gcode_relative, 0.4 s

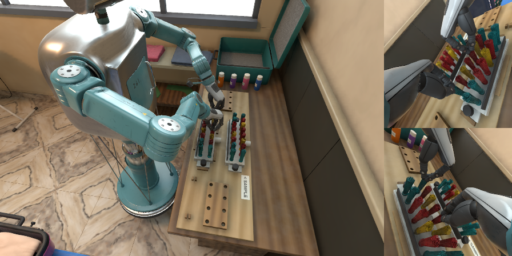R 434 -12 936, 1 0 -100, 86 51 1, 0, tips 15 40 124, 22 52 126, 4 51 125. L 432 115 936, 0 0 -100, -87 49 0, 0, tips 15 -41 124, 21 -51 126, 4 -49 125. Base. Camera 454 -644 1628, -12 66 -74, 98 17 -1

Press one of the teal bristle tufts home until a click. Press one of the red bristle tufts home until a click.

T1 G91 G1 X-0.5 Y-0.1 Z-12.4
T1 M100 (thumb) 1.1 10.2 -3.1
T1 M100 (index) -0.9 -7.0 -2.5
T1 M100 (middle) 0.6 -3.5 -0.9
T2 G91 G1 X0.3 Y0.0 Z-12.5
T2 M100 (thumb) 0.5 -6.0 -2.3
T2 M100 (index) -0.9 4.2 -2.1
T2 M100 (middle) -0.1 2.2 -1.7
